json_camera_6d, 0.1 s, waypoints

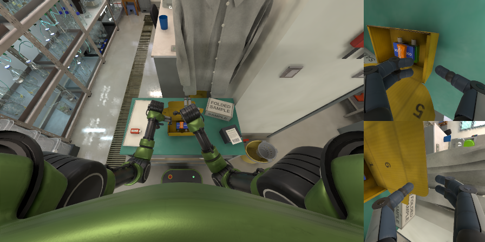R 34 -106 778, -2 -58 82, -1 -82 -58, 44, tips 0 -31 146, 12 30 147, -12 30 147. L -115 23 912, 42 40 81, -91 21 37, 39, tips 0 28 130, 12 -27 131, -12 -27 131. Base. Head 0 63. Camera 931, 0 -45 -89
{"right": {"position": [0.034, -0.106, 0.778], "rotation": [-1.000, 0.022, -0.009, -0.012, -0.815, -0.579], "gripper": 0.044, "thumb": [0.000, -0.031, 0.146], "index": [0.012, 0.030, 0.147], "middle": [-0.012, 0.030, 0.147]}, "left": {"position": [-0.115, 0.023, 0.912], "rotation": [0.027, 0.893, -0.448, -0.905, 0.212, 0.368], "gripper": 0.039, "thumb": [0.000, 0.028, 0.130], "index": [0.012, -0.027, 0.131], "middle": [-0.012, -0.027, 0.131]}, "base": [0.000, 0.000, 0.000], "head": [0.001, 1.101]}

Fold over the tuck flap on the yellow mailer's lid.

{"right": {"position": [0.033, -0.110, 0.784], "rotation": [-1.000, 0.028, -0.011, -0.016, -0.814, -0.581], "gripper": 0.044, "thumb": [0.000, -0.031, 0.146], "index": [0.012, 0.030, 0.147], "middle": [-0.012, 0.030, 0.147]}, "left": {"position": [-0.115, 0.027, 0.920], "rotation": [0.027, 0.893, -0.449, -0.905, 0.212, 0.368], "gripper": 0.027, "thumb": [0.000, 0.019, 0.130], "index": [0.012, -0.018, 0.131], "middle": [-0.012, -0.018, 0.131]}, "base": [0.000, 0.000, 0.001], "head": [0.015, 1.096]}
